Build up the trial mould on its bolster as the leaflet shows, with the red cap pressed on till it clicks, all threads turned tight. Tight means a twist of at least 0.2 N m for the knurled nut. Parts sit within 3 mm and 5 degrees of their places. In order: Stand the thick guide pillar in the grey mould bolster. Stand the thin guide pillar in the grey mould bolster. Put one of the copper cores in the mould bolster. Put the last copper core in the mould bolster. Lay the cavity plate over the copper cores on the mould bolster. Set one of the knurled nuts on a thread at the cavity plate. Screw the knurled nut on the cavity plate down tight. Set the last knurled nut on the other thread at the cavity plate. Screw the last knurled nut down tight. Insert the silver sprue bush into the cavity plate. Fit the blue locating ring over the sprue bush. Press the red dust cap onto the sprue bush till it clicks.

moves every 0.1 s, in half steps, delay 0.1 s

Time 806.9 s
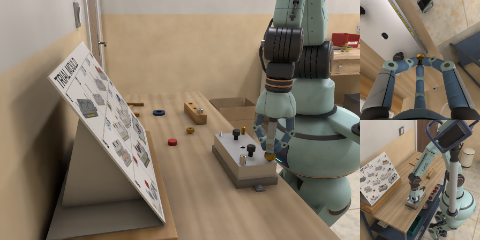C520 R557582415500600500576500435011t500485646i512507646m489506645e579452466

R500500500502386501500m498501501
R500500500500390500500i500500501
R500500500500390500500
R500500500500390500500
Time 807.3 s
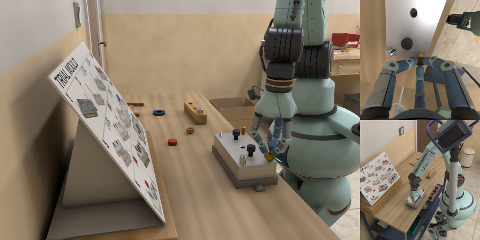C520 R557582415500600500599500514013t500485647i513507647m488507646e579452466

R500500500500388500500
R500502500500392500500
R500508500500418500500
R500512500500458500500
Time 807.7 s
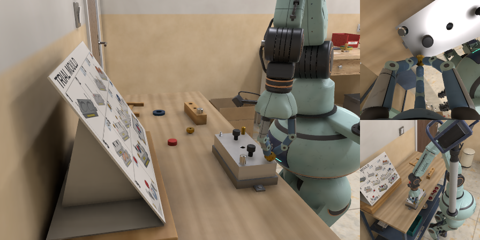C520 R557583415500600500562500578012t500485647i512508646m488507646e579452466

R500510500500524500500
R500510500500580500500
R501510498500608500500i501500501m500501501
R500510497499612502500
